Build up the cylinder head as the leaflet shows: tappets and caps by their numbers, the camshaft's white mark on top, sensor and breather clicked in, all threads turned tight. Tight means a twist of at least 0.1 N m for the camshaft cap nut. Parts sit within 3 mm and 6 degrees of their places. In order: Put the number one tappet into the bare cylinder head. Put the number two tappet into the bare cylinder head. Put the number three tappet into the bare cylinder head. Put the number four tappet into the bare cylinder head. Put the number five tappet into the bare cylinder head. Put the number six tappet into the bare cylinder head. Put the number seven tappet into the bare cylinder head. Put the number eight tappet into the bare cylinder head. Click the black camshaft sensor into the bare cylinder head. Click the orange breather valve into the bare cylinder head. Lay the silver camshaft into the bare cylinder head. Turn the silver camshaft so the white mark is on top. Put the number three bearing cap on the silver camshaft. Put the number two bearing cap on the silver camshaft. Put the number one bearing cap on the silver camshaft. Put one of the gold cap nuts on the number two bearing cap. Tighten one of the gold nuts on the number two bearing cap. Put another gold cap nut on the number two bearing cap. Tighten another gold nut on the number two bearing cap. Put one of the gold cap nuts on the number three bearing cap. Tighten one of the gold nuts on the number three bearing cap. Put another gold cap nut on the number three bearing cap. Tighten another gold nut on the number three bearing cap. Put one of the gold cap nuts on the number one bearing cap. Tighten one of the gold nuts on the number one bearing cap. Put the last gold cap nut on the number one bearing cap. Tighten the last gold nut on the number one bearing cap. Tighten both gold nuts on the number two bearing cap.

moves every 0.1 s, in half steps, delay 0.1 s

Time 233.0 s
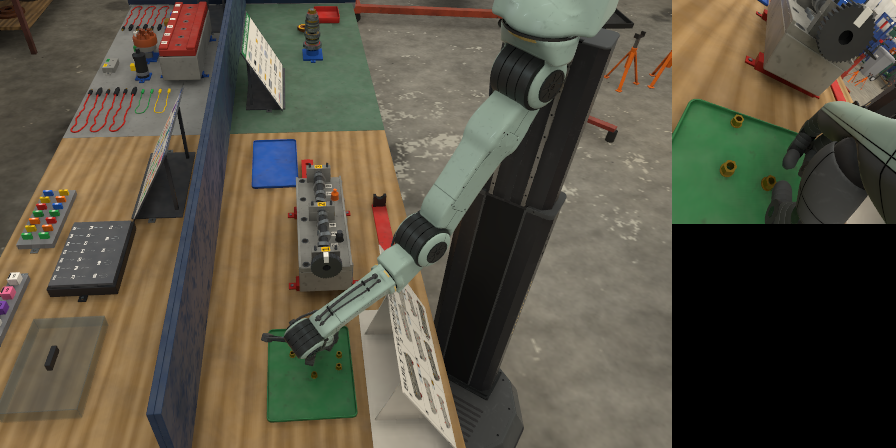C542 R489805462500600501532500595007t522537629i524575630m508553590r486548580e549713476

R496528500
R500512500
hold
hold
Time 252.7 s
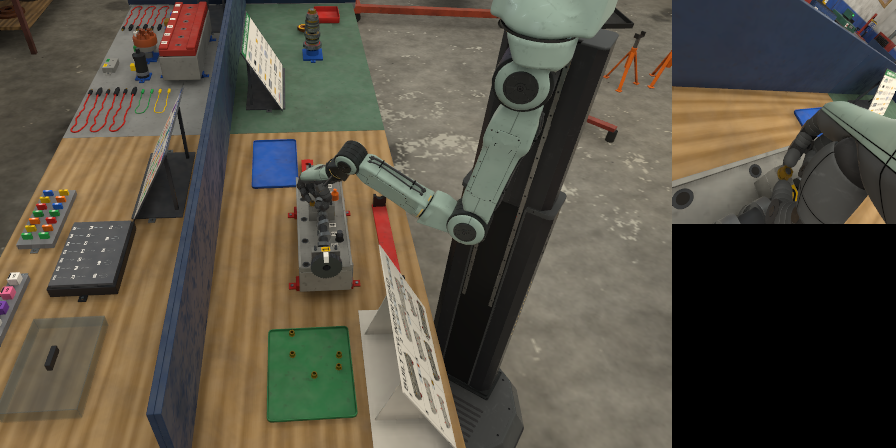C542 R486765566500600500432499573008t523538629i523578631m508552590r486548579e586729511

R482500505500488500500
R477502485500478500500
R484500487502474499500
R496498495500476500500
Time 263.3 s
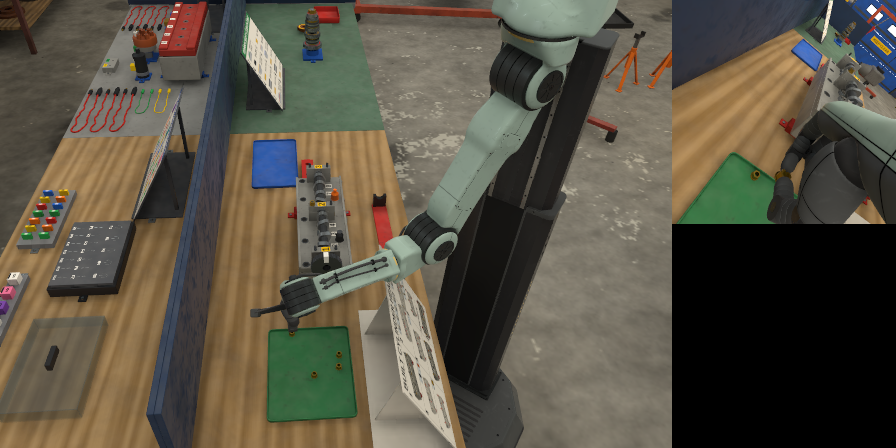C542 R474775469500600500489500599000t522542628i524569630m508552577r486550569e556719483

R493432588500480500500
R492450602502480499500
R491468611502482499500
R496480613503484501500
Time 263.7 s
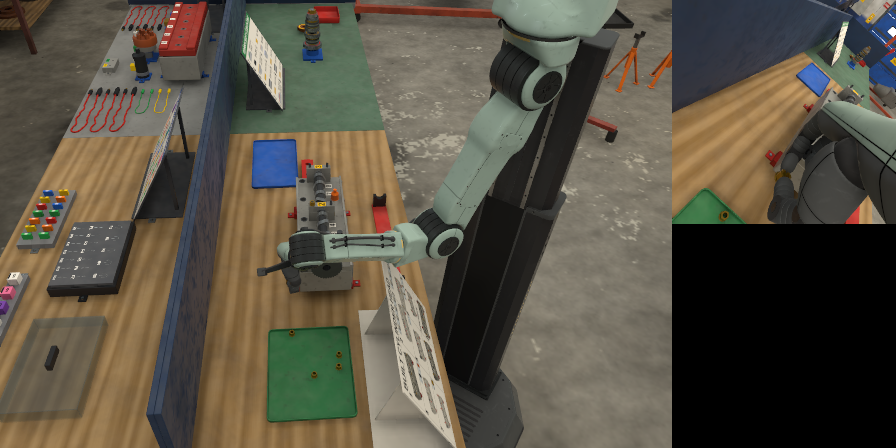C542 R473760487500600499474501597000t522542628i524569630m508553576r486551567e562723492

R503484614503484501500
R509486614503484501500
R517486613503484501500
R527486612503484501500
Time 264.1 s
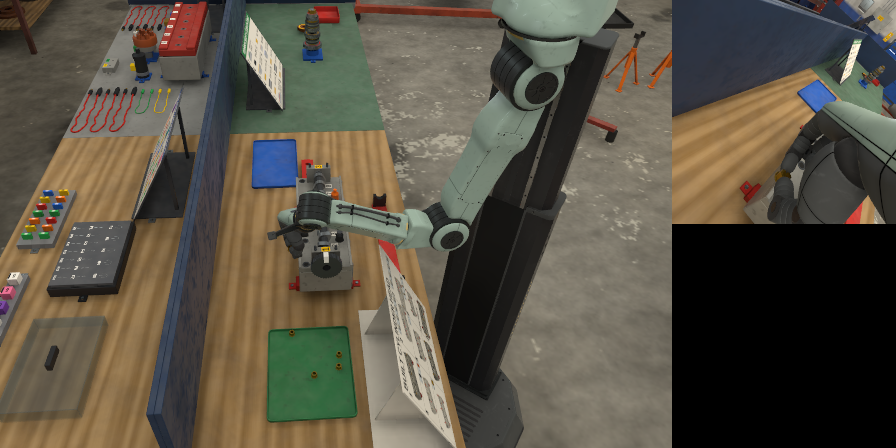C542 R473756512500600499462501592000t522542628i524569630m508553576r486551567e568726502

R535486609501484502500
R542486606501484502500
R551484600502484499500
R556488596502484499500
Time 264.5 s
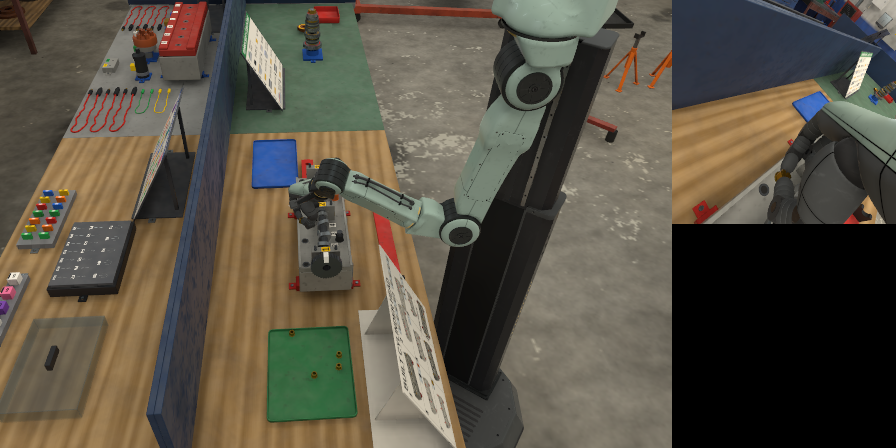C542 R480753536500600499450501587000t522542628i524569630m508553576r486551567e578728508

R558492596503486501500
R557500594503484501500
R553518589502482499500
R545534575502484499500
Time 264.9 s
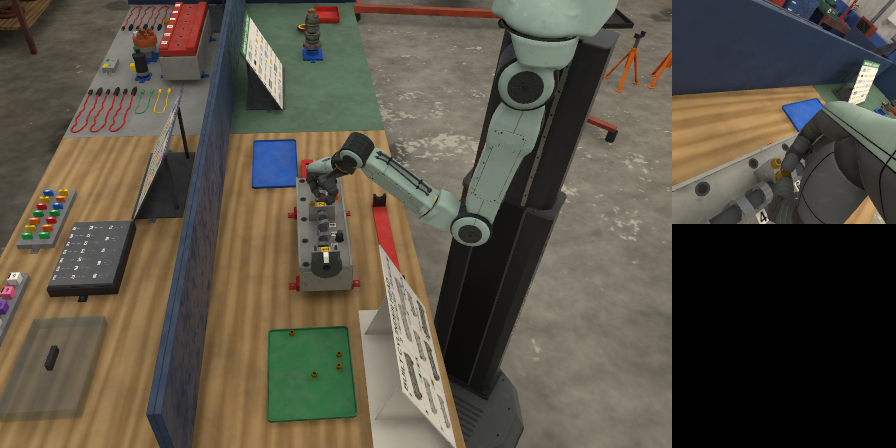C542 R492751558500600500440500580000t522542628i524569630m508553576r486551567e588729509

R527542543503488501500
R510540515501494502500
R503524501500498500500
hold
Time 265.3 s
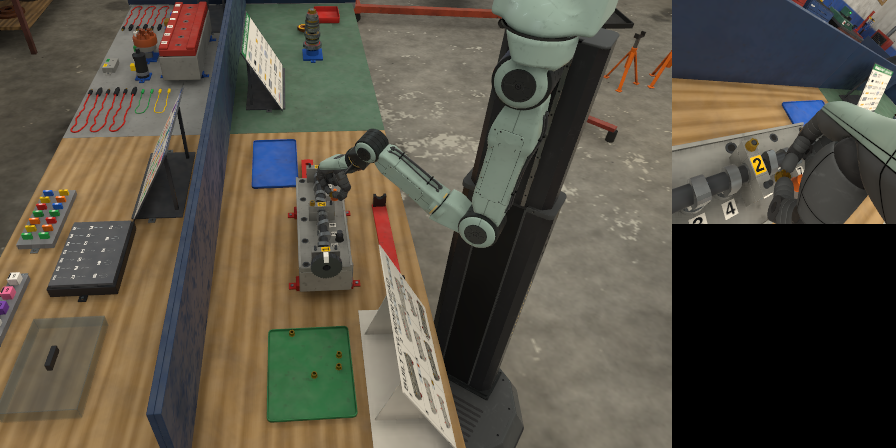C542 R499759569499600499432500574000t522542628i524569630m508553576r486551567e593730508

hold
hold
R497502499506500498500
R497504497509500495500
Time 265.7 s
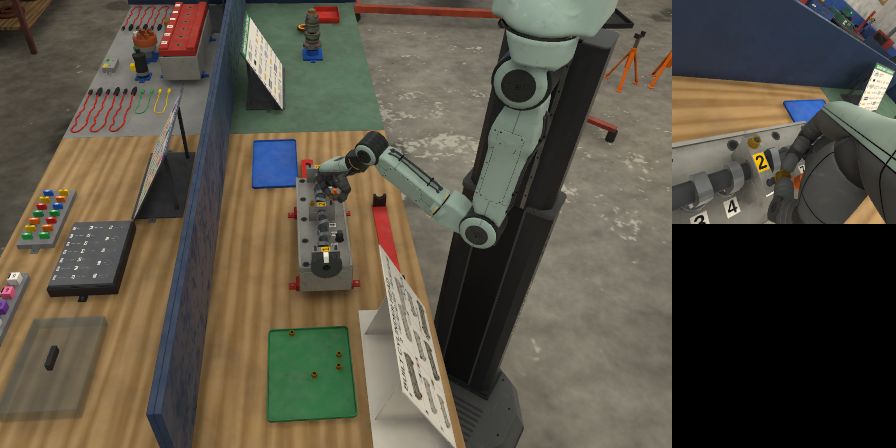C542 R499760568500600500432500574000t522542628i524569630m508553576r486551567e593730508

R497504497509500495500
R497506497509500495500
R497510499507500495500
R498514501506500498500
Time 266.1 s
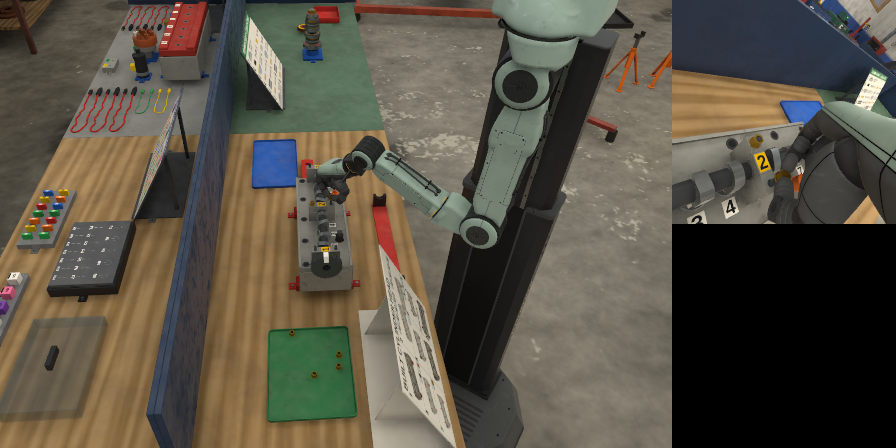C542 R498761568503600506432498574000t522542628i524569630m508553576r486551567e593730508

R499514498
R501512497t502506498r500501500
R500512500
hold
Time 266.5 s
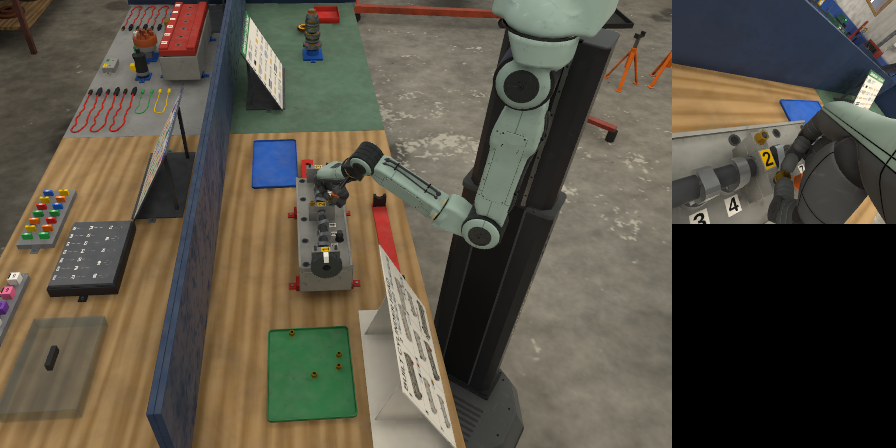C542 R498764568504600509432496573000t522542628i524569630m508553576r486551567e594730507

hold
Rt501505498i501495497
R500500500500498500500t500502499i500498499
Rt500499500i500501500
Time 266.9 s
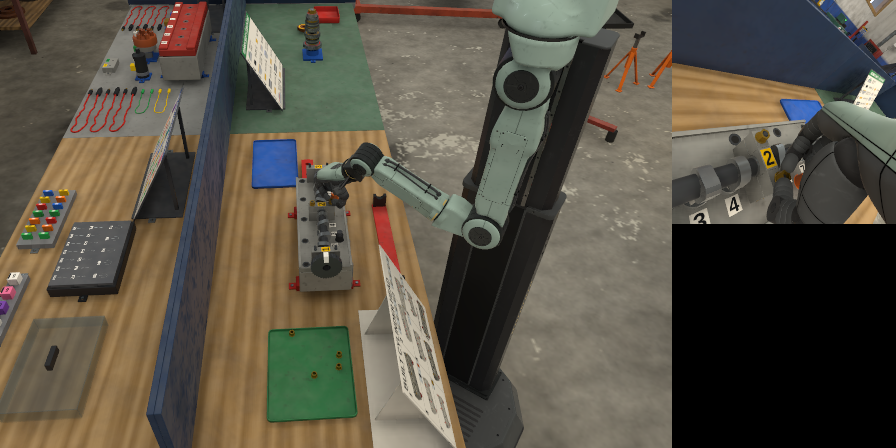C542 R498764568504600509432496573001t522541628i524568630m508553576r486552567e594730507

R498500501500502500500
R498500501494502502500t500499500i500501500
R501500502491500504500t500499500i500501500
R501498502489500506500t500497500i499503500
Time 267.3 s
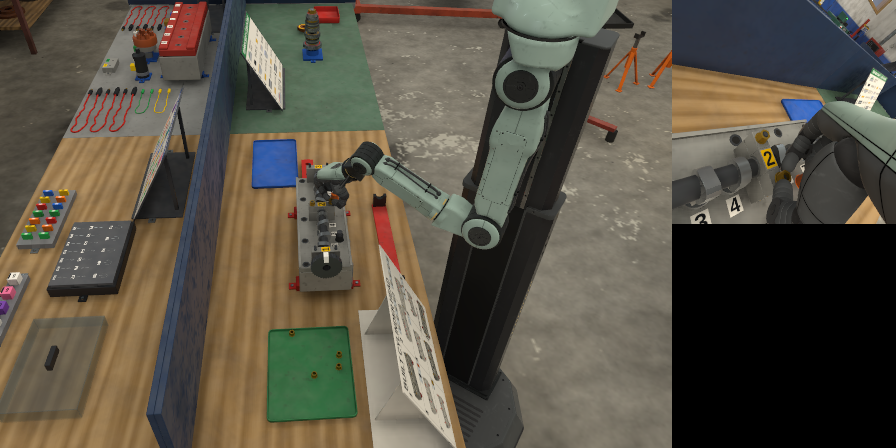C542 R498764568503600506432498573003t522539629i524570630m508553576r486552567e594730507

R503498503489500506500t500496500
R513498512
R520500520498500501500t501500500i500503500m500499504r500498504
R509500522m500499508r500499506
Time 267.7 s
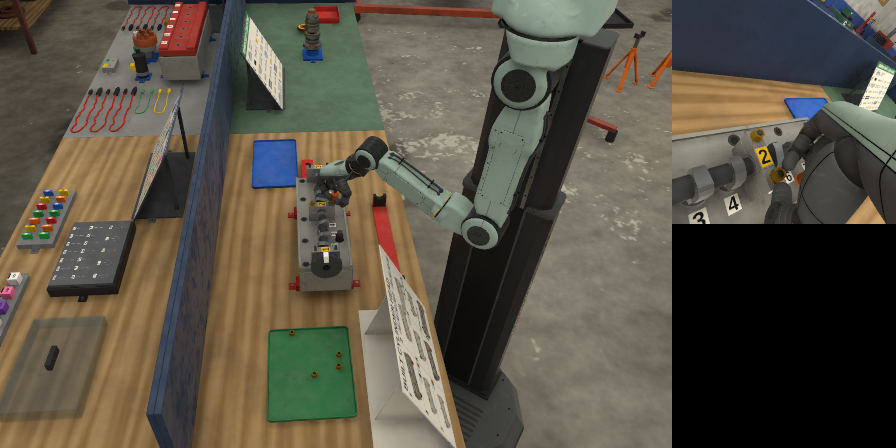C542 R500764570500600500432500573008t522535628i524572630m508553576r486552567e594730507

R489500515t500502500m500499510r500499506
R466500489r500499507
R457500465m499500505r500499506
R480500454m499500503r500498505
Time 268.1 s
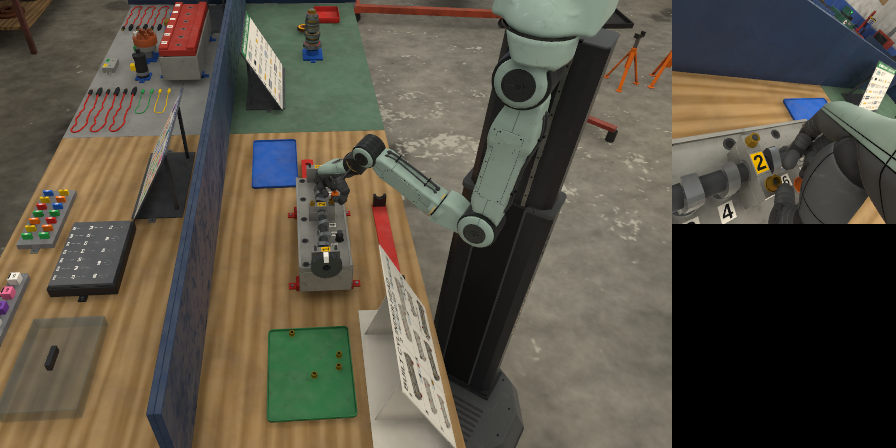C542 R497764571500600500432500574008t515537629i524575630m508552586r486550575e592730509

R506502455t510502500
R530502489t509503499
R543500529t502501500
R525500548
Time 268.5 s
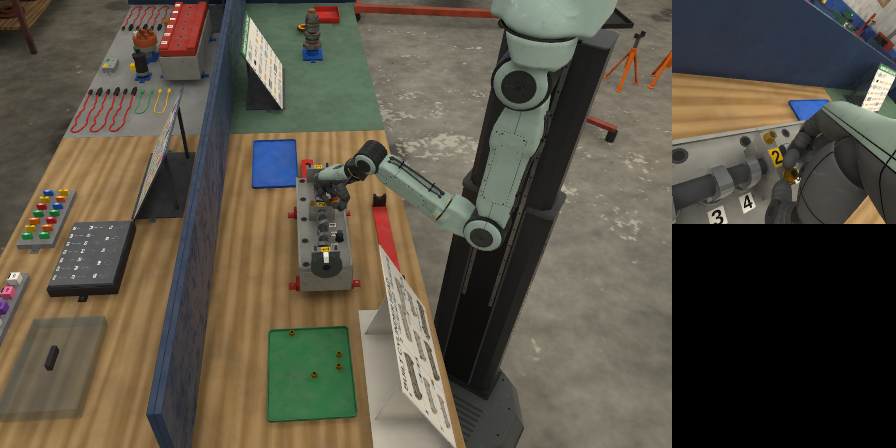C542 R499764566500600501432499573008t524538629i524578632m507552589r486548579e596730506

R492500541t498500500
R461500504m500500501
R451502467r500500501
R477500451
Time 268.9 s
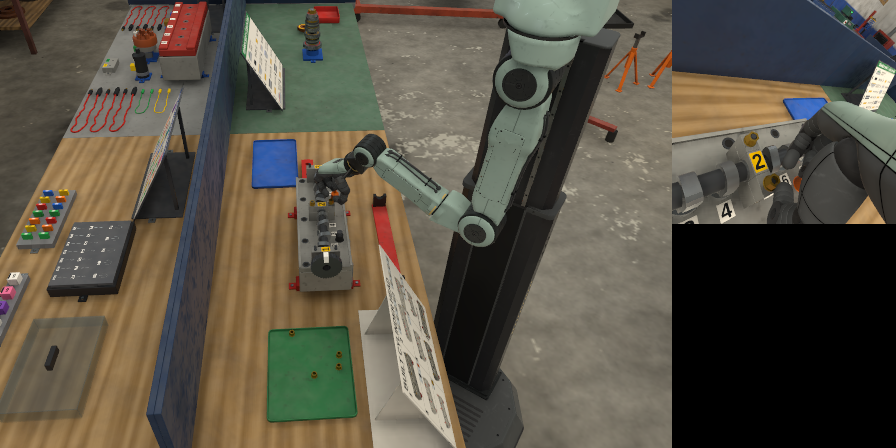C542 R497764571500600500432500574008t516536629i524575631m507552589r486548579e592730509

R506500455
R533502492t508503498
R544502530t502501500
R525502548
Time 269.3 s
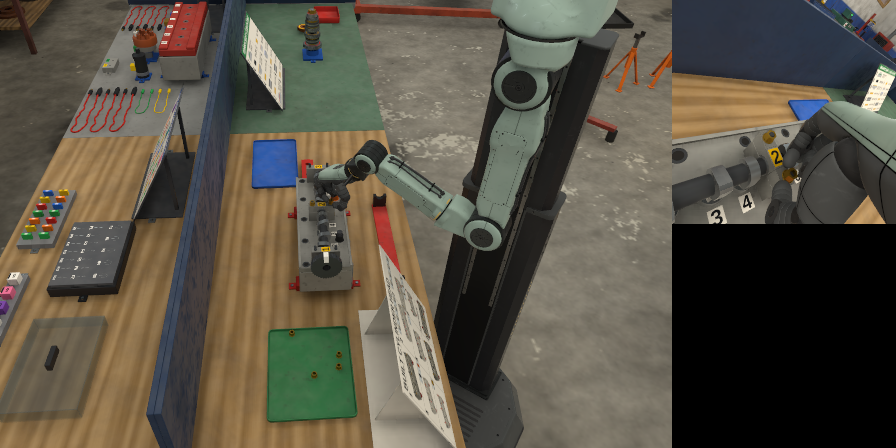C542 R499764566500600501432499573008t523538628i524578632m508552589r486548580e596730506

R489500538t499500500i500497499
R460500502
R451500467
R477500451
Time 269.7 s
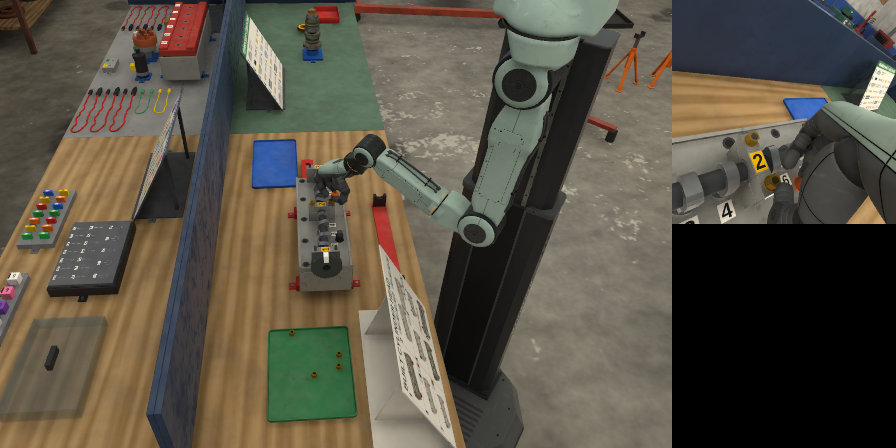C542 R497764571500600500432500574008t516536629i524575631m508552589r486548580e592730509

R506500455
R533502492t508504499
R544502530t502501500
R525502548t499500500
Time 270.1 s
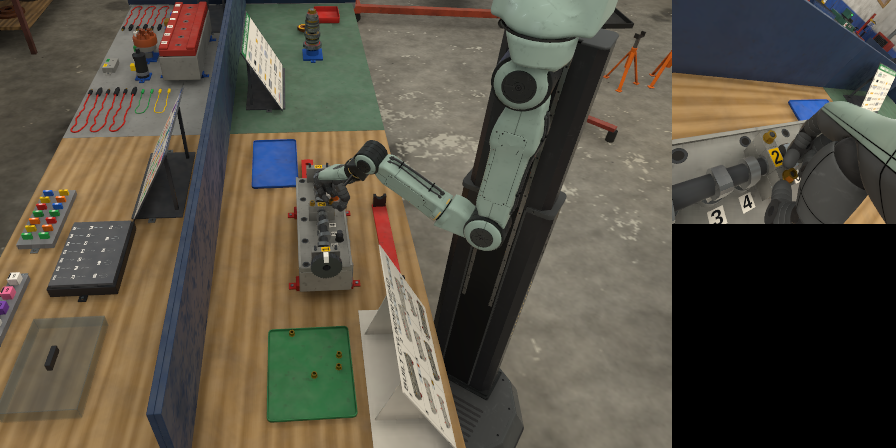C542 R499764566500600501432499573008t524538629i524578631m508552590r486548580e596730506

R490500540
R460498502
R453500466
R477500451t503501500
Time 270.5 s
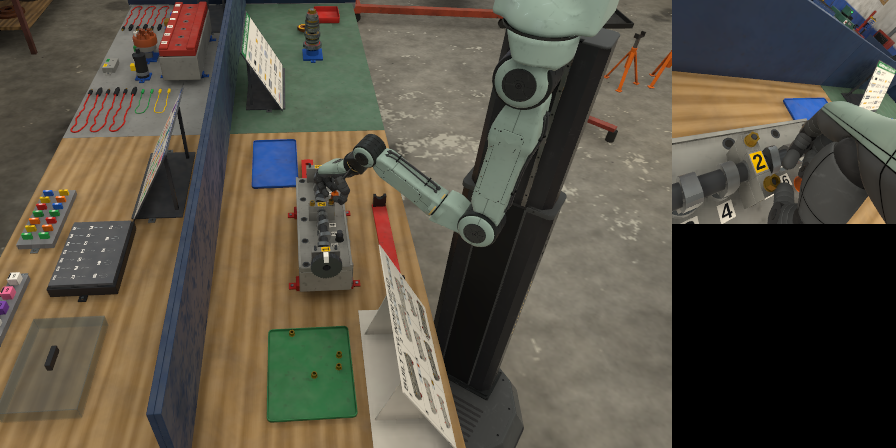C542 R497764571500600500432500574008t515536629i524575631m508552590r486548580e592730509

R508502454t510502500
R533502492t509503499
R544502530t502501500
R523502549
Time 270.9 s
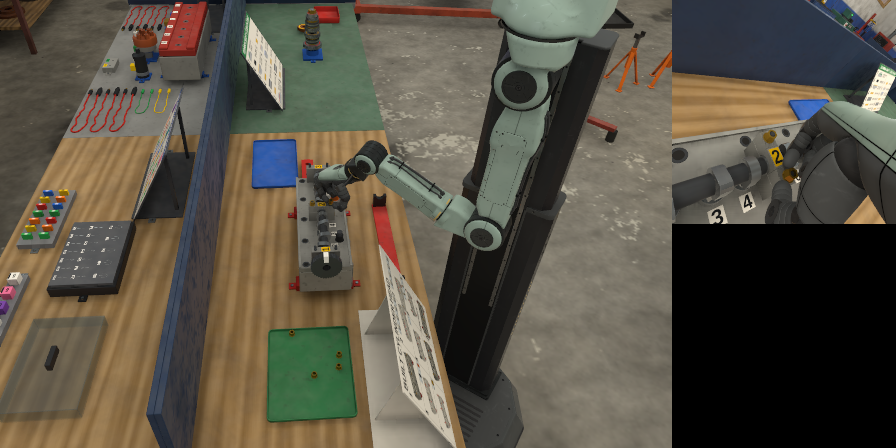C542 R499764566500600501432499573008t523538629i524578632m508552590r486548580e596730506

R493500543t499500500
R483498523t499500500
R491500505
hold
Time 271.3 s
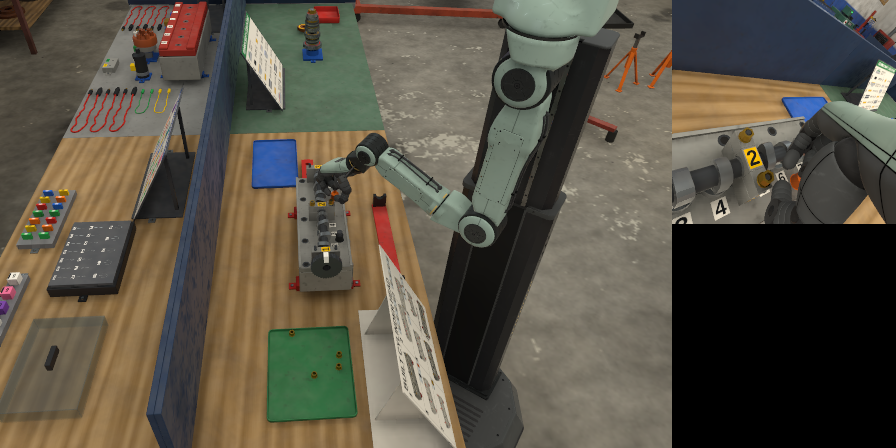C542 R499765573500600500432500573006t523538629i524575631m508552590r486548580e593730508

hold
hold
hold
hold
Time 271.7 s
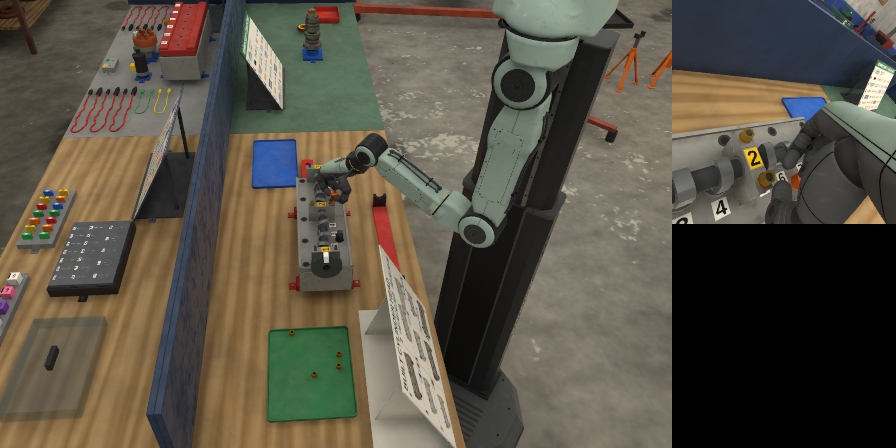C542 R499764573500600500432500573006t523538629i524575631m508552590r486548580e593730508

R500502500
hold
hold
hold
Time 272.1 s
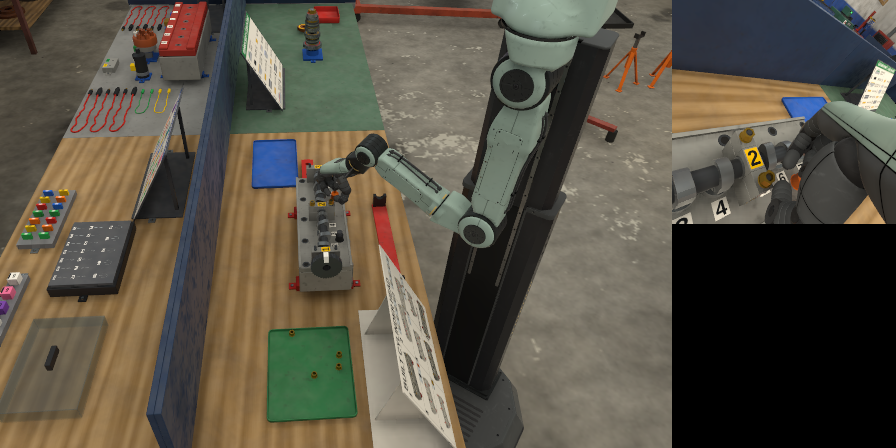C542 R499765573500600500432500573006t523538629i524575631m508552590r486548580e593730508

R477500479
R458500458
R479500450
R508500452t509501500
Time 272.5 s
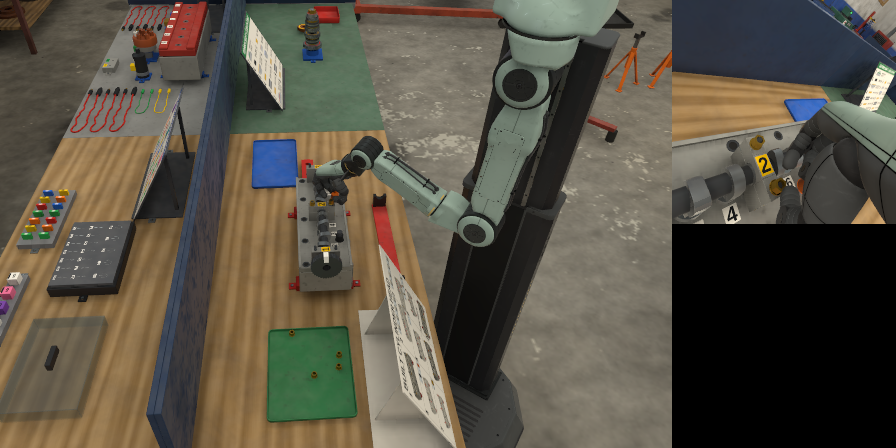C542 R496764570500600500432500574008t511537629i524575631m508552590r486548580e592730509

R529502487t511502499
R540502527t503501499
R522502547t501500500
R492500541
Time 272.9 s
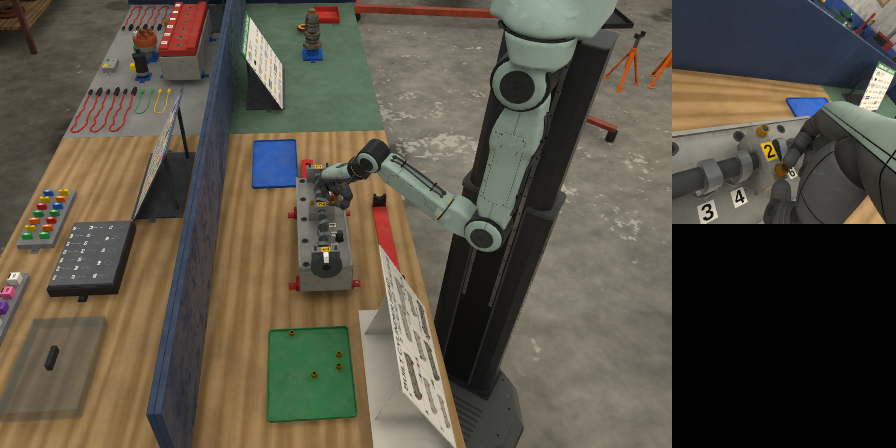C542 R501765568500600500432500573007t524538628i524576631m508552590r486548580e596730506

R461498504t499500500
R453502466t499500500
R477500451
R506500455
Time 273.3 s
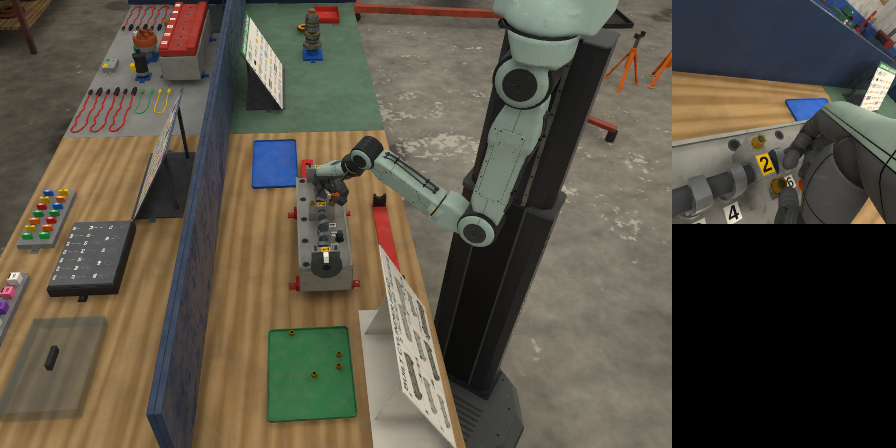C542 R496765569500600500432500573009t514535630i524575631m508552590r486548580e592730509

R534502494t507503499
R544502532t502501500
R525502550t500501500
R491500538t499500500
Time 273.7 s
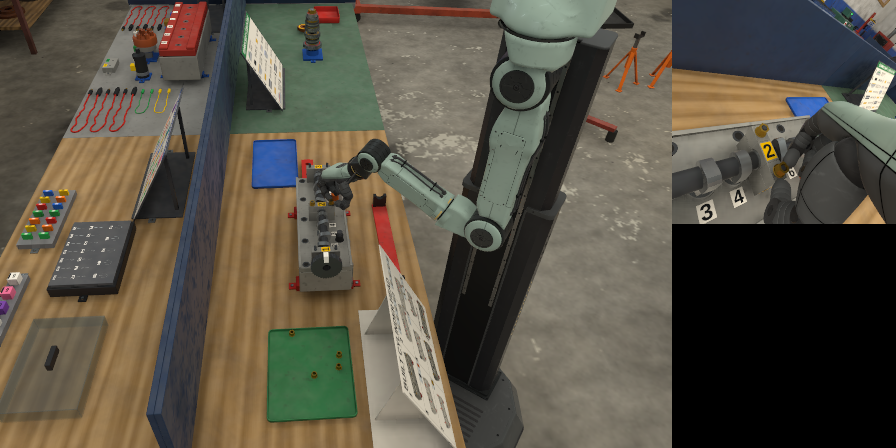C542 R501765569500600500432500573007t524538629i524576631m508552590r486548580e597730506

R460498502
R451502467
R478500453
R507500457
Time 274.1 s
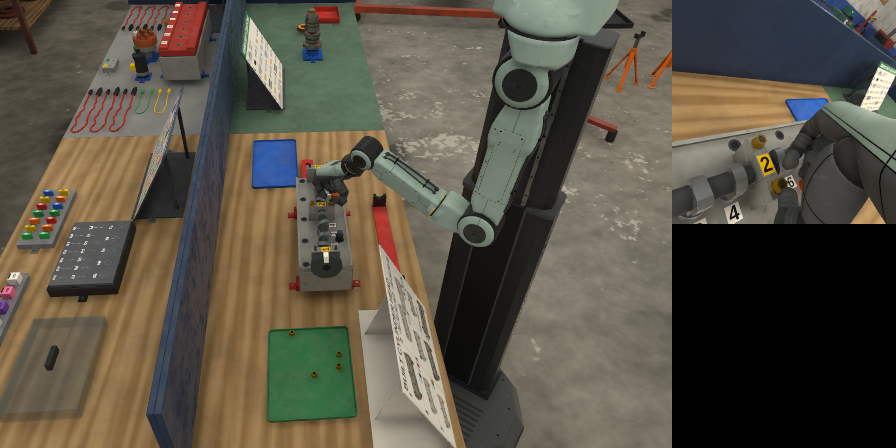C542 R496765568500600500432500573010t515535630i524575631m508552590r486548580e592730509

R535504495t505503499
R544502532t501501500
R525500548
R489500538t499500500
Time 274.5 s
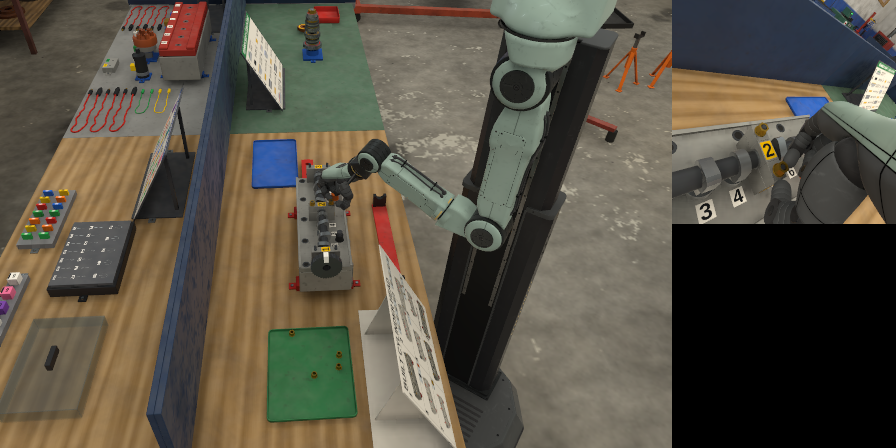C542 R502765569500600500432500573007t523538629i524576631m508552590r486548580e597730506

R460500502
R453502466
R478500453
R508500454
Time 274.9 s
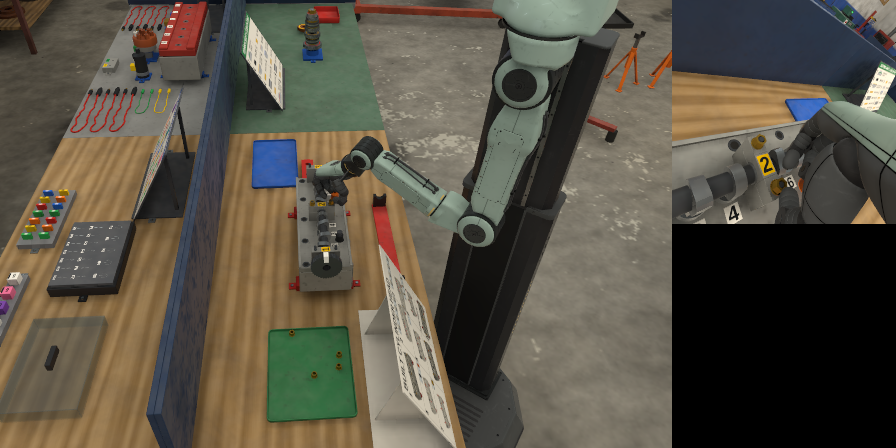C542 R496765569500600500432500573009t513535630i524575631m508552590r486548580e592730509

R533502492t508504499
R544502530t502501499
R525502548
R491500540t499499500
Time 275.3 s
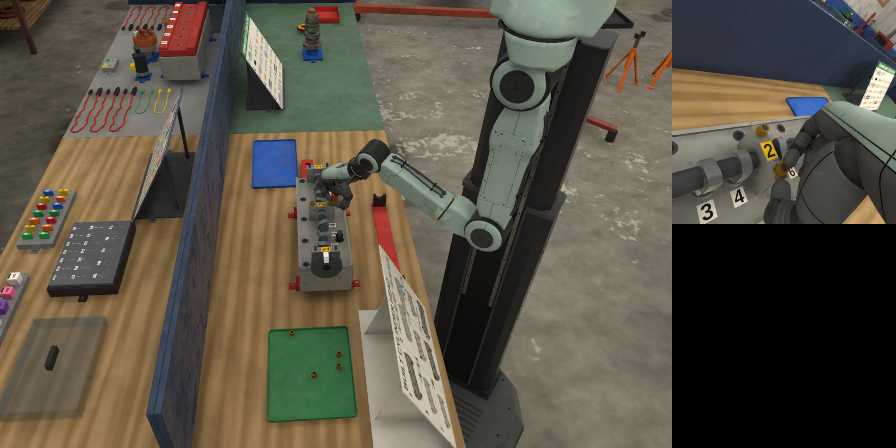C542 R501765569500600500432500573007t524538629i524576631m508552590r486548580e597730506

R461498504t499499500
R453502466
R478500453
R507500457t509502500
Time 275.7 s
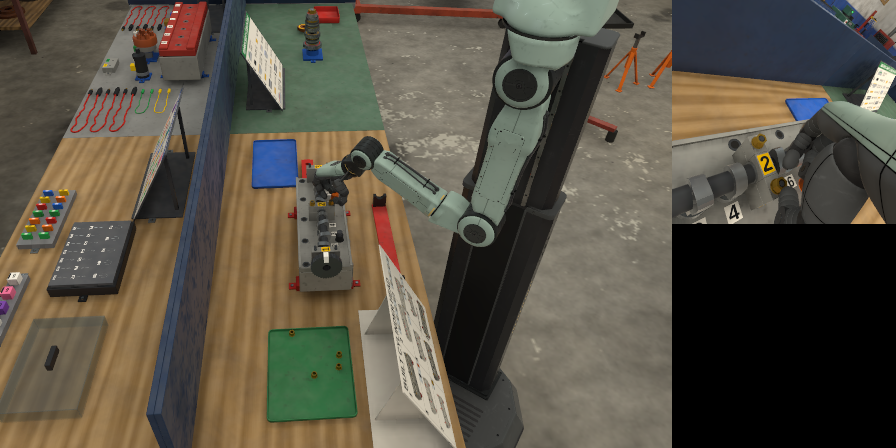C542 R496765568500600500432500573009t514535629i524575631m508552590r486548580e592730509

R532502494t506503499
R544502530t501501500
R525502548
R491500538
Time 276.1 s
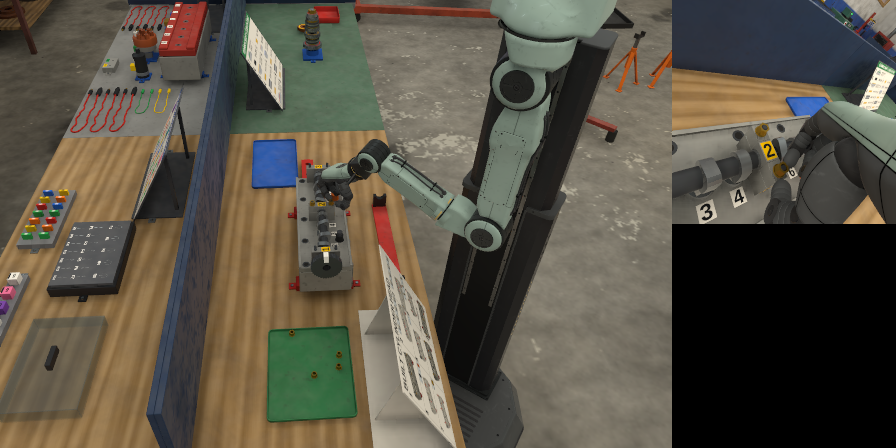C542 R501765569500600500432500573007t523538629i524576631m508552590r486548580e597730506

R460498502t499500500
R453502466
R478500453
R507500457
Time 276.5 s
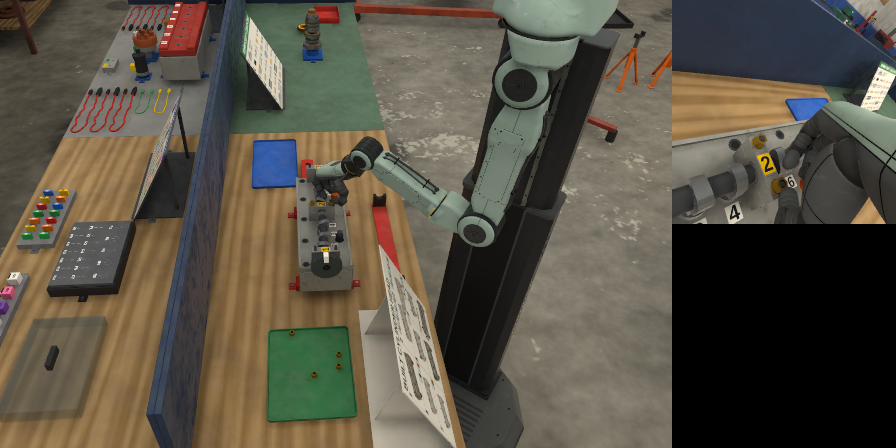C542 R496765568500600500432500573009t514535630i524575631m508552590r486548580e592730509

R535502495t506503499
R547500529t502501500
R539502530t500500499
R519500512t499500500
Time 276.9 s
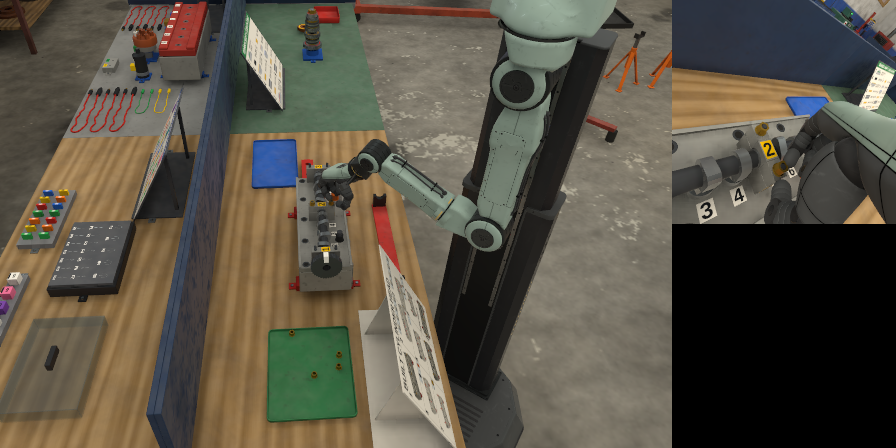C542 R502765568500600500432500573007t523538629i524576631m508552590r486548580e597730505

hold
hold
hold
hold
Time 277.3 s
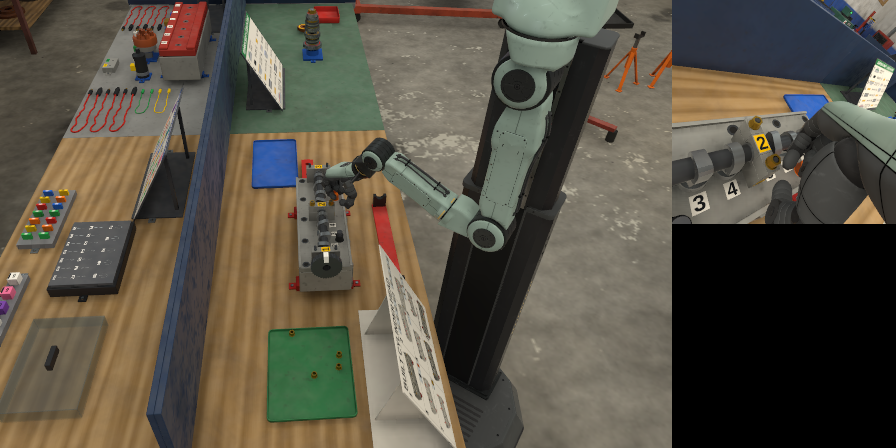C542 R503765569500600500432500573006t522538629i524575631m508552590r486548580e598730505

R486500518
R470500528
R456500502
R454500468
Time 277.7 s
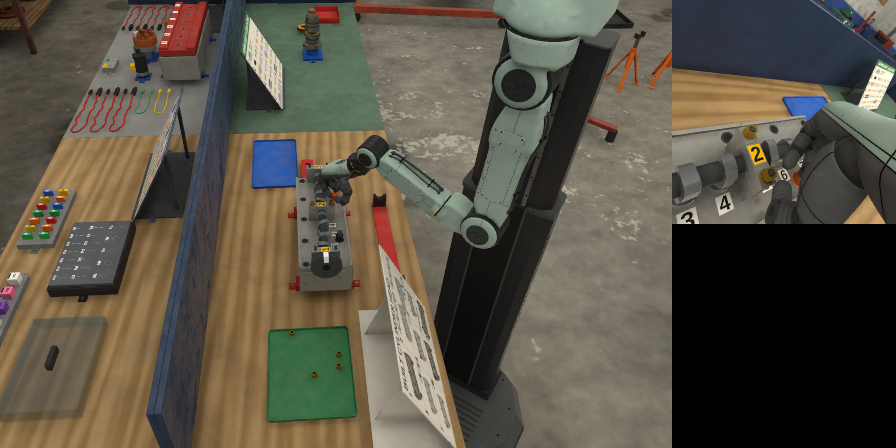C542 R499765572500600500432500574006t522538629i524575631m508552590r486548580e594730508

R480498452
R508500454t510502500
R532502488t511503499
R542502527t503501500
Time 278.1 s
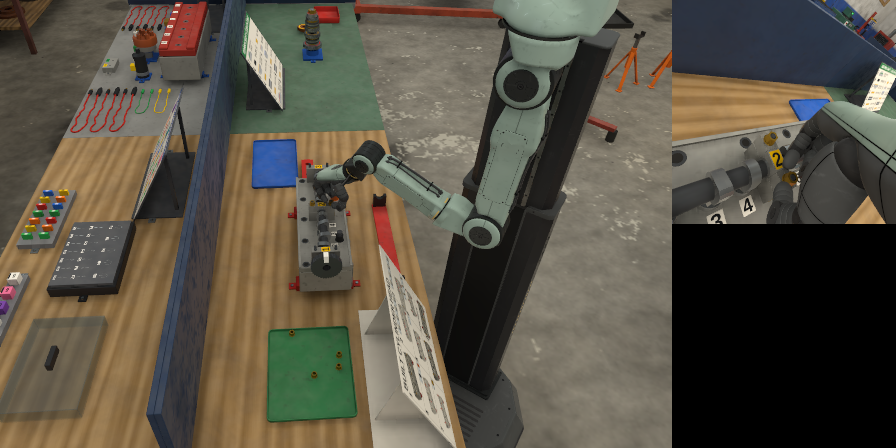C542 R498765565500600500432500573007t521538629i524575631m508552590r486548580e594730507

R521502545t501500500
R490500540t498500500
R461498504
R453500466
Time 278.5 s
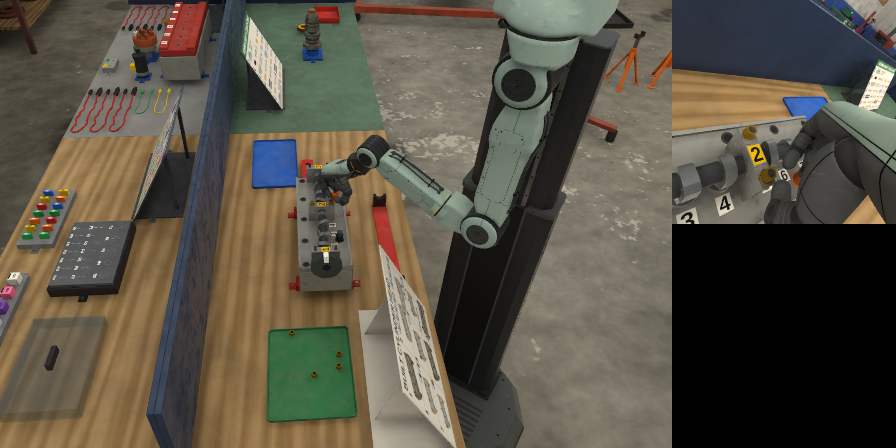C542 R499765572500600500432500573006t523538629i524575631m508552590r486548580e594730507

R478500453
R507500457
R536502495t505503499
R546500532t501501500
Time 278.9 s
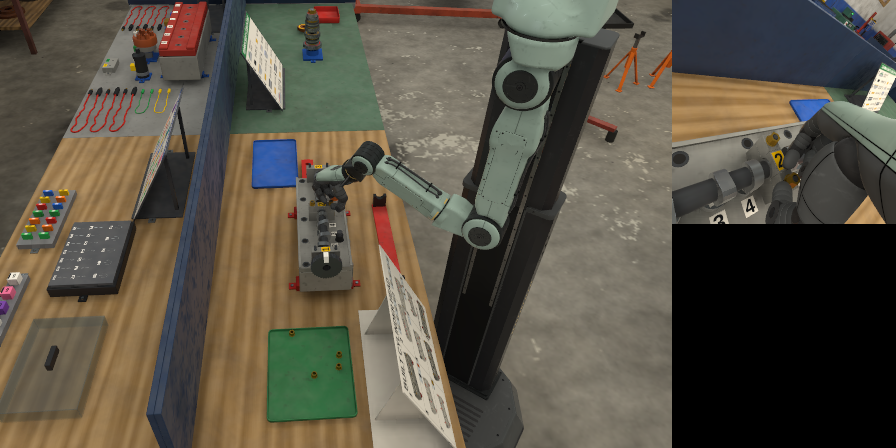C542 R497765564500600500432500573007t522538629i524575631m508552590r486548580e594730507

R525500548
R489500538t499500500i500497499
R458500503
R451502467
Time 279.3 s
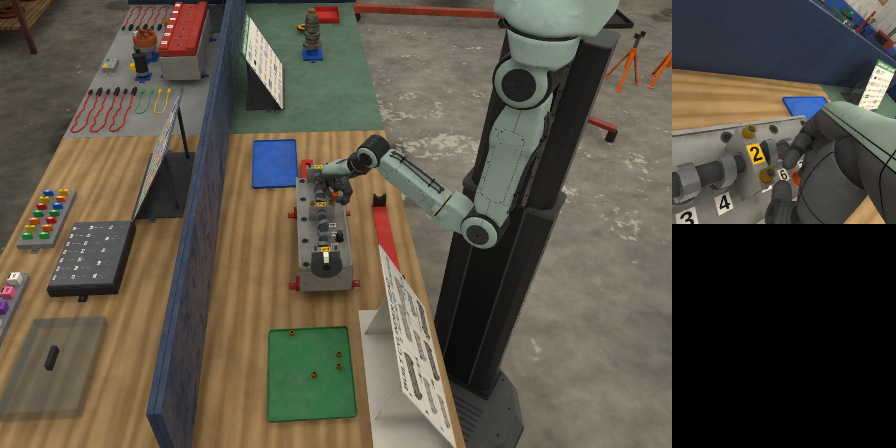C542 R499765572500600500432500573006t522538629i524575631m508552590r486548580e594730507

R480500452
R509500456t510503499
R534500494t508504498
R544500530t502501499
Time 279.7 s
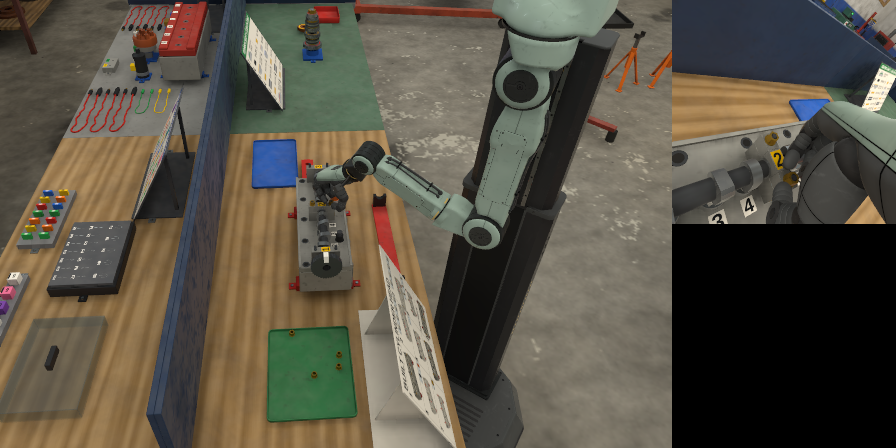C542 R498765565500600500432500573007t522538629i524575631m508552589r486548580e595730507

R523502545
R488500537t498499500
R458498503
R453502466
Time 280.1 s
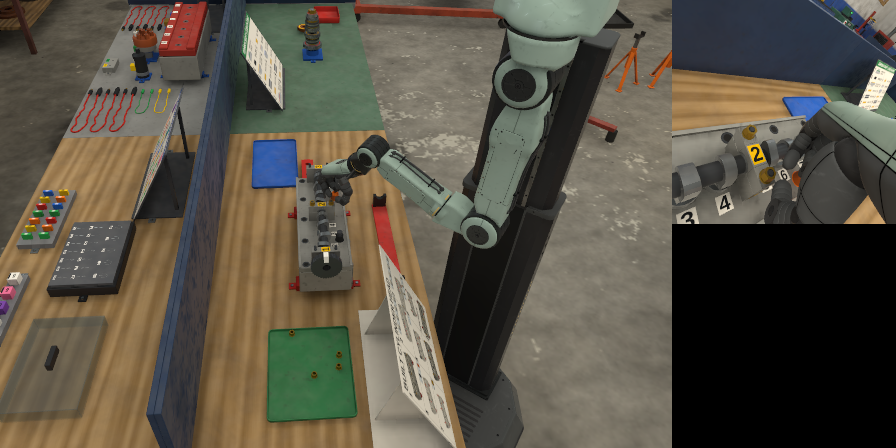C542 R499765572500600500432500573006t523538628i524575631m508552590r486548580e594730507

R480502452
R508502454t509501501
R529502480t515500502
R541500523t504501500
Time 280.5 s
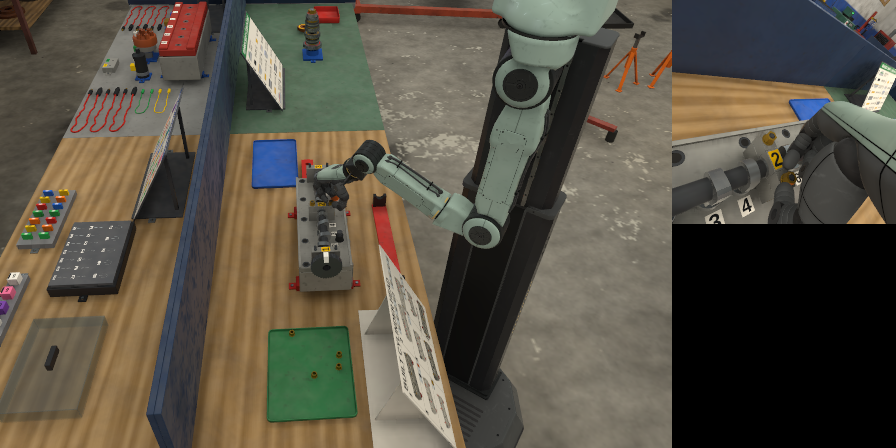C542 R498765565500600500432500573007t521537629i524575631m508552589r486548580e595730507

R521502545t501500500
R492502541
R462498506
R453500466
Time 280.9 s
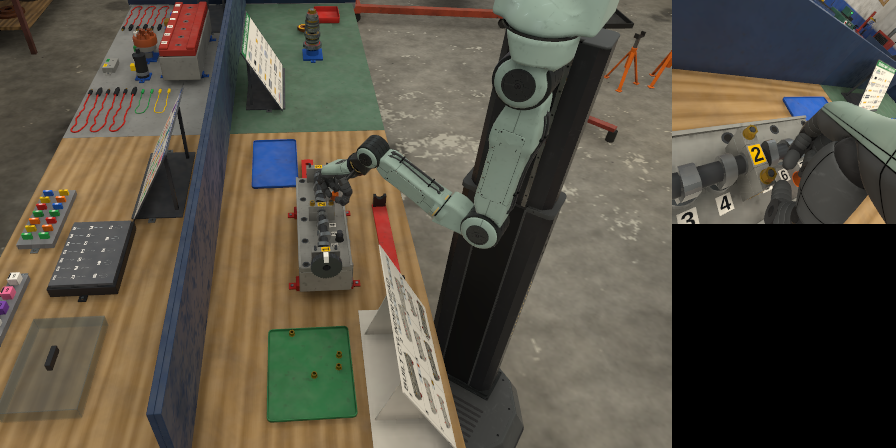C542 R499765572500600500432500573007t523538629i524575631m508552590r486548580e594730507

R479500450
R508502454t509502500
R533502485t511502500
R543500524t503501500
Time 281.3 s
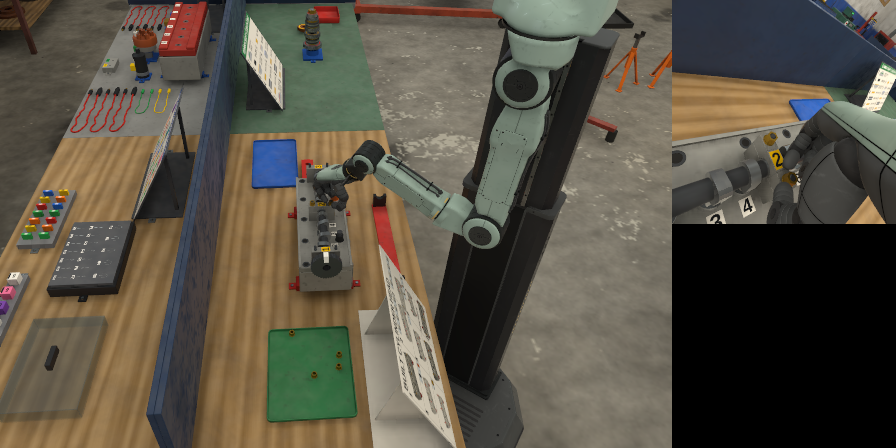C542 R498765565500600500432500573007t521538629i524575631m508552589r486548580e594730507

R526502535t501500500
R500502523
R482500503500492500500
R477500485500484500500
